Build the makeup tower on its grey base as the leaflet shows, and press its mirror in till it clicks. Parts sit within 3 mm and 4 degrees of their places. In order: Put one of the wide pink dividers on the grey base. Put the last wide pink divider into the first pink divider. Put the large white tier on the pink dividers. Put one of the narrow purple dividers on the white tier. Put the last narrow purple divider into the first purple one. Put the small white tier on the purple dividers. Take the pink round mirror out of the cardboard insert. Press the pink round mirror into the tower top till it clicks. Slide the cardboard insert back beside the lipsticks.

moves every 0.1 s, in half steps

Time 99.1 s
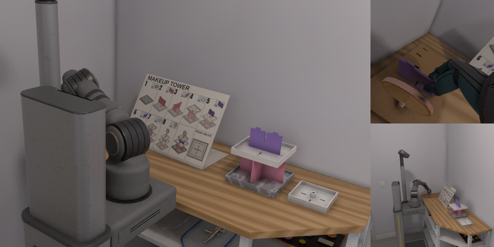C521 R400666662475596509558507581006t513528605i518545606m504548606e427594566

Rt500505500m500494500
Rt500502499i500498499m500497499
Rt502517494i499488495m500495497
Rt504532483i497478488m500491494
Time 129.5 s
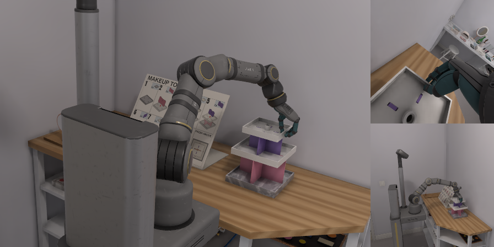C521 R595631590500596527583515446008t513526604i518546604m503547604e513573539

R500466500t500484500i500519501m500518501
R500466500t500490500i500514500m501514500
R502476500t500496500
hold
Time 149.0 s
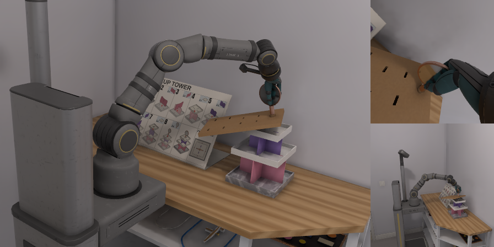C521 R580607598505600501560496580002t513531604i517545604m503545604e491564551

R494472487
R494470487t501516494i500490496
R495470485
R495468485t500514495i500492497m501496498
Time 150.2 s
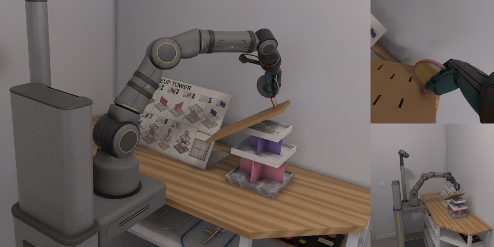C521 R579599594505600501560496580001t513531604i516545604m504545604e489562548

Rt502523489i500486493m500493497
Rt502522491i501487494m499494498
R500498500t502520492i501488495m499495498
R493490497498500498500t502519492
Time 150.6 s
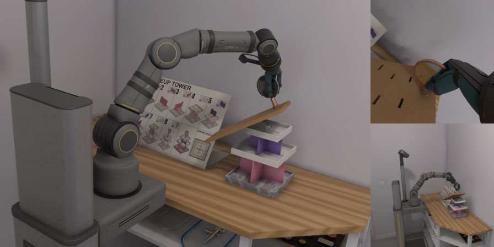C521 R579599594505600501560497580002t512531604i517545604m503545605e489562548

R485482493495500493500t502516494i499490496
R478476490494500491500t501512496i501493497m501496499
R478476490494500491500t501510497i502494498m501497499
R478478488493500493500t500508497i500495498m501498499
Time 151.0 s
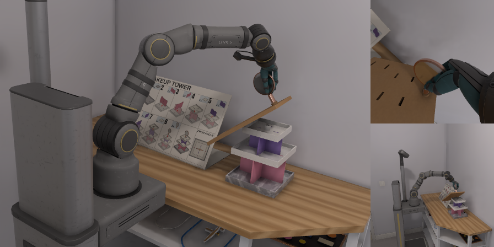C521 R575595592510599497560496580003t513530604i518545605m504545605e484559546

R478478488493502493500t500507498i500496499m500499500
R476478489492500490500t499506498i500497499m499500500
R471476490492500490500t500509497i500494497m500499499
R467476492492500490500
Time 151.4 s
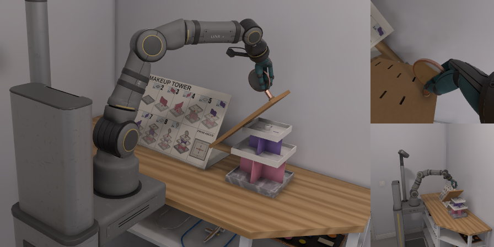C521 R571591590516598492560496580003t513530604i518545605m504546605e478556543

R461476492494500491500t500510497i499493497m500497499
R456478494494500491500t501515495i499491497m500496499
R454478493491500492500t502522491i499487494m500493497
R456478496491502492500t502521491
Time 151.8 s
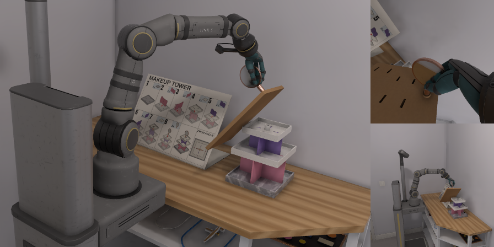C521 R563587589522597488560496580002t513530604i519545605m503545605e471552536

R456478496491502492500t501517493i498489495m500495498
R454478493494500491500t501514495i497491496m500496498
R455480491494500491500t501511496i498493497m500497499
R454484487493500493500t501509497i500495498
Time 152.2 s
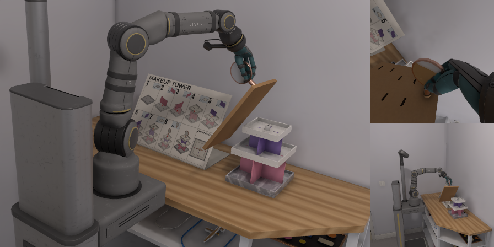C521 R555584587528595484560496580002t513530604i518545605m503545605e467551528

R454488485493500495500t501508498m501498500
R453494479495500495500t501507498i499496499
R454500473e486506436
R455504469496500497500t500506498i499497499m500499499
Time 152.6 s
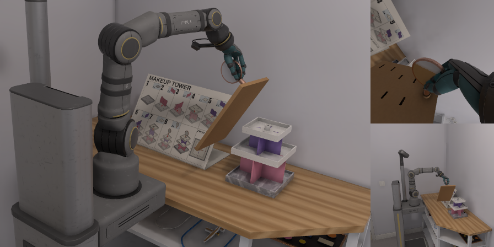C521 R547583583531593481560496580003t513529605i517546605m504545605e463551517

R457504469t500505499i500498499
R457504471496500497500t500504499
R457504471i500498499
R455504471496500497500t500504499m500499500
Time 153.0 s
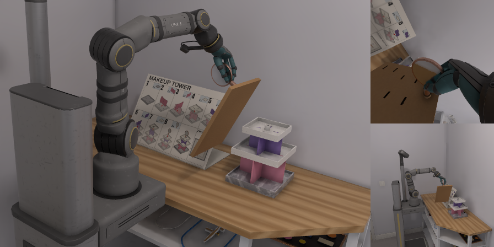C521 R539584578533592480560496580004t513529605i517546605m504546605e460553507

R457504469
R459504472496500497500t500505499i500497499
R464504475
R476502485t500504499i500498500
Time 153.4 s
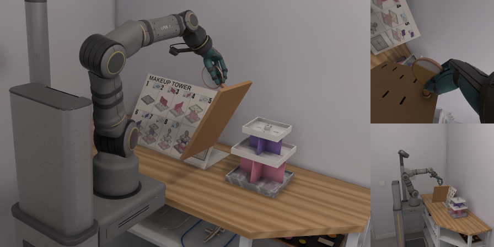C521 R531585572534591478560496580004t513529605i518546605m504546605e456555499

R489500494t500503499
Ri500499499
Rm500500499
hold
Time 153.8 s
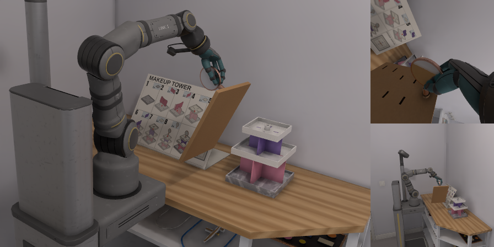C521 R530585572534591478560497580004t513529605i518547605m504546605e455556498

Rt499502499i500499500
Rt500506498i500495499m500498499
Rt500501500i500501500m500501500
Rm500501501
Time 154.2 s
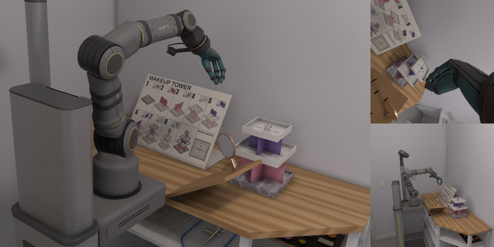C521 R530585572534591478560497580000t513533604i518545605m504546605e455556498

Ri500503501
hold
hold
hold
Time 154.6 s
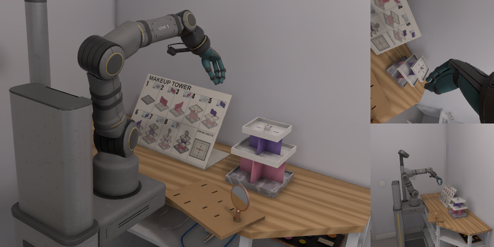C521 R530585572534591478560497580003t513532604i518547605m504547606e455556498

hold
R504502503
hold
hold
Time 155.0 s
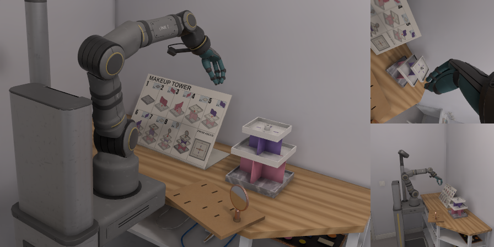C521 R531585572534591478560497580003t513532604i518547605m504547606e455556498

R502500500
hold
hold
hold
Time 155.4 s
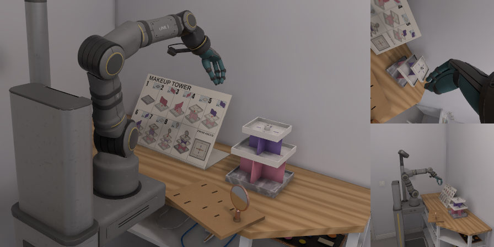C521 R531585572534591478560497580003t513532604i518547605m504547606e455556498

hold
B495499500
B484496500
B469492500
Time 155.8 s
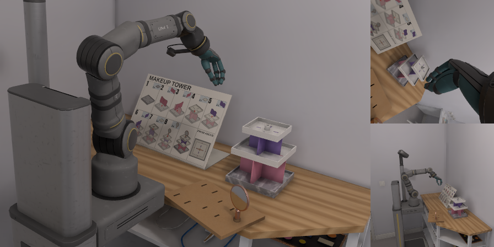C521 R530585571534591478560497580003t513532604i518547605m504547606e454556496

B456488500
B446485500
B440484500
B438484500
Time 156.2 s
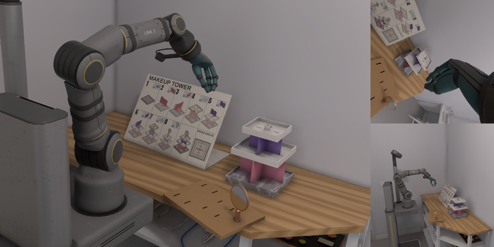C521 R522585547534591478560497580003t513532604i518547605m504547606e447556476

B441485500
B448486500
B459489500
B472493500
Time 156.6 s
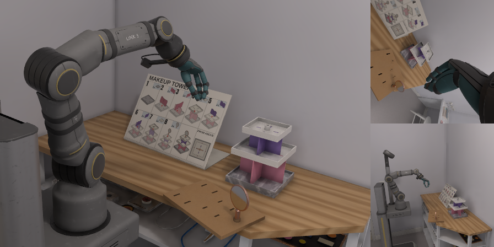C521 R515585527534591478560496580003t513532604i518547605m504547606e440556456

B487497500
hold
hold
hold
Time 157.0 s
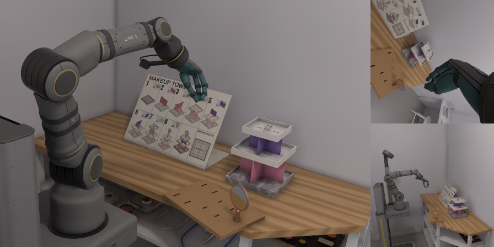C521 R514585527534591478560497580003t513532604i518547605m504547606e439556453

hold
hold
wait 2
R502506500e500508500
R502520500e500520500
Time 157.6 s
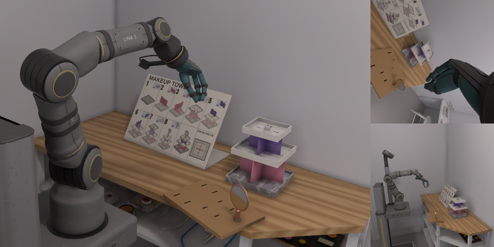C521 R514586526534591478560497580003t513532604i518547605m504547606e439556452

R502538500e500536500
R502554502e498546500
R502562502e498552500
R502560502e498552500
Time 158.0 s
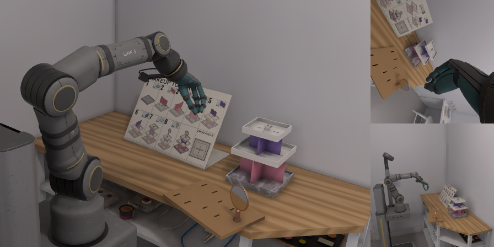C521 R514595526534591478560497580003t513532604i518547605m504547606e438563452

R502554500e500552498
R502550500e500550498
R502548500e500550500
R502548500e500550500
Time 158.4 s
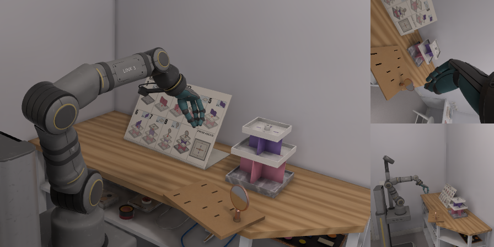C521 R514604526534591478560497580003t513532604i518547605m504547606e438573452

R502548500e500550500
R502546500e500550500
R502536502e502548502
R502520502e502532502
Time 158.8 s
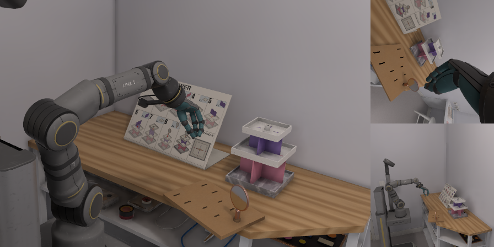C521 R514612526534591478560497580003t513532604i518547605m504547606e438582452

hold
hold
hold
hold
hold
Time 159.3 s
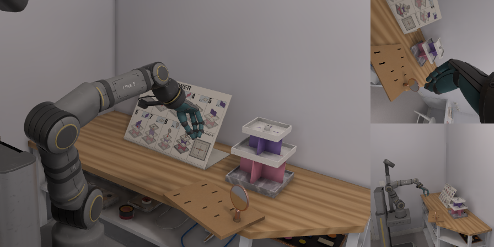C521 R514613526534591478560497580003t513532604i518547605m504547606e439583452

R520502510504504503500t500495500i500505500m500505500
R543506522507506507500t500489500i500510500m500511500
R568518539510510512500t500484500i500515500m500516500
R580532550513512515500t500485500i500514500m500515500
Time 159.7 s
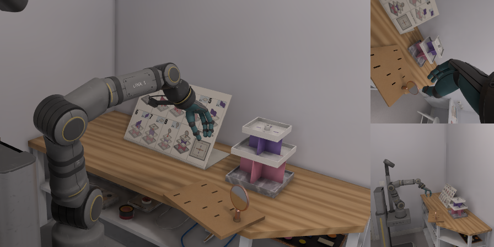C521 R522614531528594481564497577026t513520604i518559606m504559606e441581458

R585548555517514516500m500509500
R586560551520516514500
R580572538520516514500
R576582517518516514500
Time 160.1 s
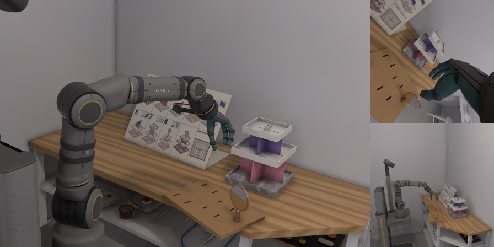C521 R536625539517598489571495570040t513513604i518565605m504565606e448578475

R570586485518514514500
R567584460518514512500
R560572440518516512500
R551560436516514511500
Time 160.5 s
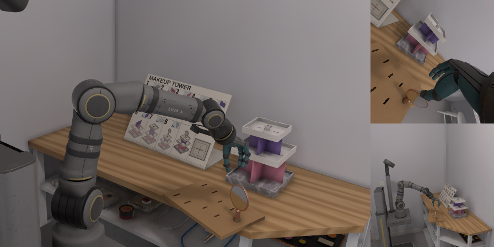C521 R547640532509600498578494563040t513513604i518565605m504565606e453579485

R539546444513512509500
R528536461509508506500
R516522481506504503500
hold
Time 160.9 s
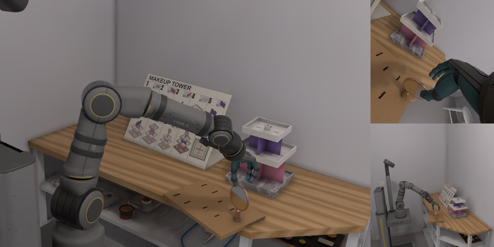C521 R552646526505600504581494559040t513513604i518565605m504565606e456580489

hold
R500498500
hold
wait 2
R500522500t500503500i500497500m500497500
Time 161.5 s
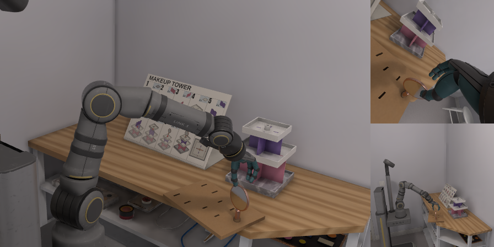C521 R552646526505600504581494559040t513513604i518565605m504565606e456580489

R500546500t500505500i500495500m500494500
R500568500498502502500t500505500i500495500
R500576500t500505500i500495500m500494500
R498576500498502502500t500504500i500494500m500494500
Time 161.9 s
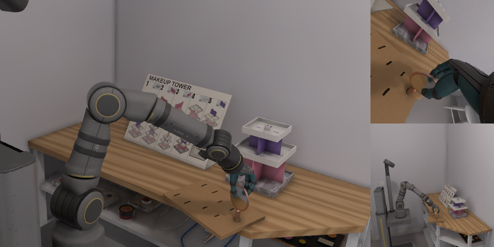C521 R551657526505600503581495558028t513518604i518559605m504558606e459581492

R498568500500502502500t500504500i500494500m500494500
R500552500t500504500i500494500m500494500
R500538500t500504500i500494500m500494500
R500522500t500504500i500494500m500494500
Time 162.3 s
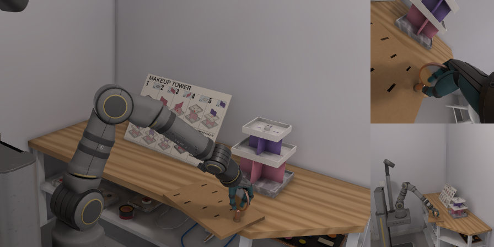C521 R551667526504600503582495558016t513523605i518552606m504551606e462583494

Rt500504500i500494500m500495500
Rt500504500
Rt499505500
Rt499505500
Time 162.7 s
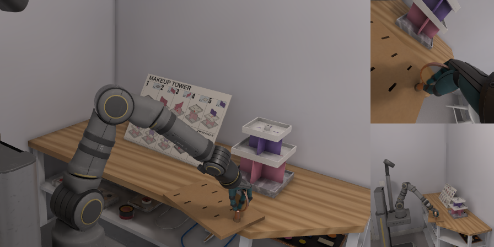C521 R551667526504600503582495558007t513527605i518547606m504547606e463583495

Rt500505500
Rt501507497i500494497m500497498
R502500500t502514494i499488495m500493497
Rt502515494i499488495m500493497
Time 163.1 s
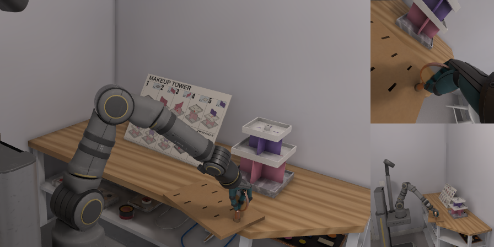C521 R551667526504600503582495558002t513530604i518545605m504546605e463583495

Rt502519492i499487495m500493497
Rt503527486i499482491m501491495
Rt503526487i498483491
Rt503523490i498484493m500491496
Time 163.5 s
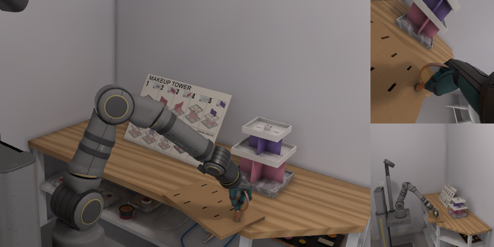C521 R551667526504600503582495558001t513531604i518544605m505545605e463583495

Rt503521491i499486494m499492497
Rt502519493i498488495m499493497
Rt502514495i499491496m501495498
Rt501510496i502493497m501498498
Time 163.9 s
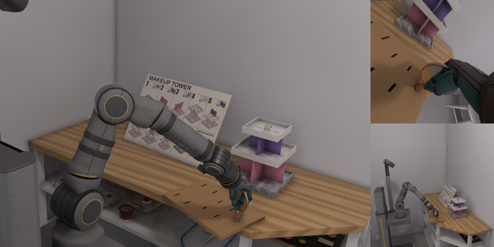C521 R551667526504600503582495558002t513530604i516545605m503544605e463583495

Rt501507498i501495498m501498499
Rt500505498i501496498m500499499
R500500500500498500500t500507498i500495498m500498499
R500498502498486502500t501510497i500494498m500497499
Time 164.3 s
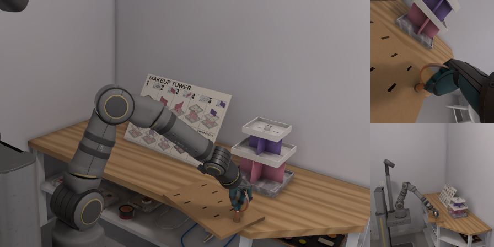C521 R551667526504600503581495558003t512529604i518545605m504545605e463583495

R502498502498472502500t501514495i499492497m500495498
R502498502498462502500t502517494i499490496m500494497
R502498500500460502500t502516494
R500498500498460502500t501514496i499491497m500495498
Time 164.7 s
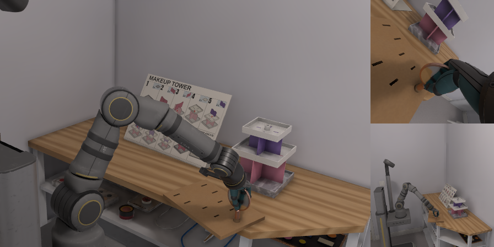C521 R551667526503600502569497573002t512530604i518544605m503545605e466584495

R500498500498460502500t501512496i499492497
R500500502498460502500t501511496i499493497m500496498
R502498500500460502500t501508498i499495498m500497499
R502500500500460502500t501506499i500496499e528518512
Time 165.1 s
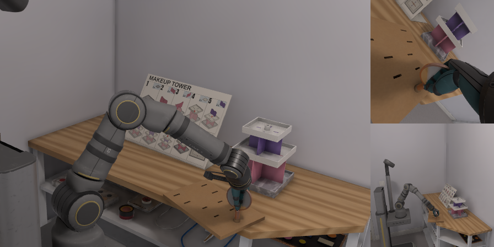C521 R551667526501600501546499589003t512529604i517545605m503545606e471586495

R500500500500460502500t500504499i500497499m500498499
R500500500500460500500t500504499i500497499
R500500500502460500500t500503499i500498499m501499499
R500500500502460500500t500503499
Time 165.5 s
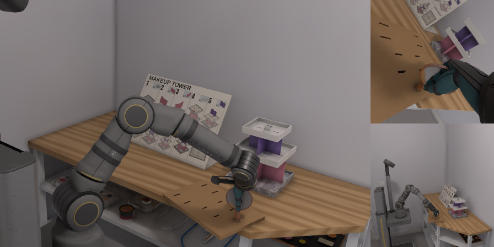C521 R551667526500600502522498598004t512528605i518545606m503545606e476589497

R500500500500460500500
R500498500500460500500t500502499
R500500500500460500500
R500500500500460500500t500503499
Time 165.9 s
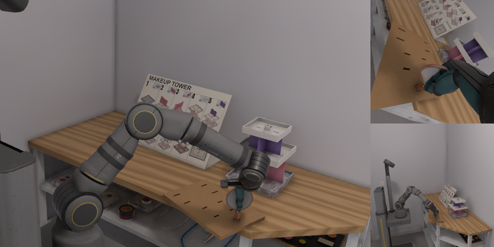C521 R551667526500600501497499600005t512528605i518545605m504545605e481593497

R500500500500460500500t501508498i499497499m500498499
R500500500500460500500t501512497i499494498m500497499
R500500500500460502500t501514495i499493497m500496498
R500500500500460502500t501511496
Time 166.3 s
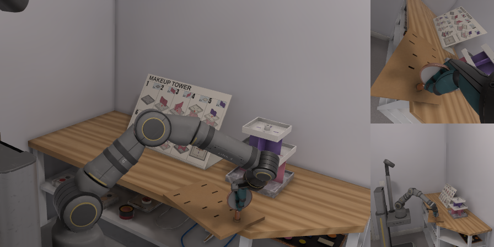C521 R551667526499600501472499596002t512530604i517545605m504546606e486597497

R500500500500460500500t501508497i500494497
R500500500502460500500t501506498i500495498m500497499
R500500500502460500500t501509497i500494498m500496499
R500500500500460500500t501513495i499492497m500495498
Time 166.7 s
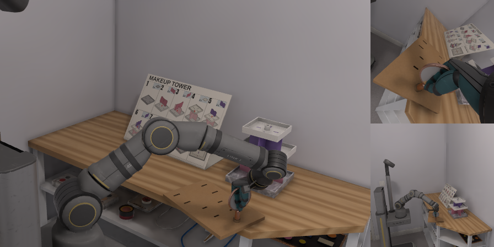C521 R551667526499600502449498586003t513529604i518545605m504545606e491603497

R498500500500462500500t501514496i499491497
R498500500500474500500t501512496i499492497m500496498
Rt501510497i499493497
Rt501508498i499495498m500497499
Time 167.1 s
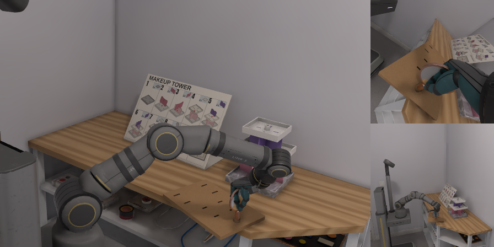C521 R551667526499600501437498578002t513530604i518544605m504545605e494607498

Rt500506499i500496499m500498499
Rt500505499i500497499
Rt500504499i500497499
Rt500503499m500498499
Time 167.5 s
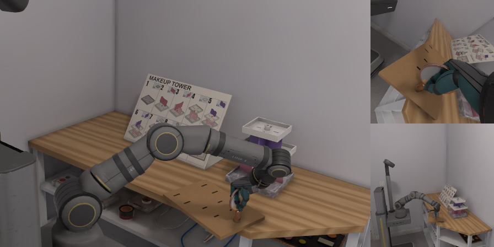C521 R551667526499600501437498578004t512529605i518545606m503545606e494607498

Ri500498499m500499499
Rt500503499
Rt500503499
hold
Rt501505499
